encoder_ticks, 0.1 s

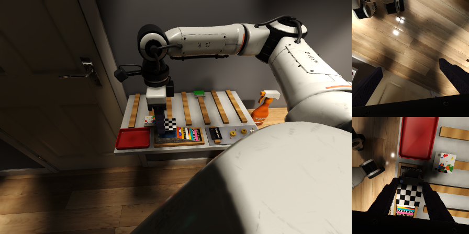R joints 99 53 -93 115 -83 92 8, 411 -223 98, 0 0 -100, 80 -60 0, 55. L joints 136 49 -112 104 121 -97 51, 405 245 255, 0 0 -100, 0 100 0, 128. Torso joints 361. Base. Head -40 46. Camera 131 -52 461, 53 -45 -72, -65 -76 0
3173,2652,992,3352,1099,3090,2143,55,3594,2611,776,3233,3426,941,2629,128,361,0,0,2048,1588,2570

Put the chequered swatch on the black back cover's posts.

3166,2640,989,3343,1091,3084,2147,44,3594,2611,777,3234,3426,941,2629,128,361,0,0,2048,1588,2570
